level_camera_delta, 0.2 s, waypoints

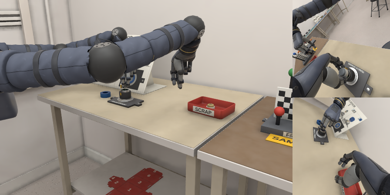R 108 233 895, 0 100 0, -13 0 99, 34, tips 15 22 124, 24 71 125, 6 71 125, -10 40 66, -22 39 60. L -104 273 1075, 0 100 0, -33 0 94, 24, tips 16 -27 124, 24 -66 126, 6 -66 125, -10 -43 56, -22 -41 51. Base. Camera 1209, -1 30 95, 100 3 0

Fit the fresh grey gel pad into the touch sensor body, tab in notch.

R500501500500502500501t500501500i500500500r500500500l500500500 L498508500500497500485t501483495i499509498m500508497r501501500l501501501 B500500500
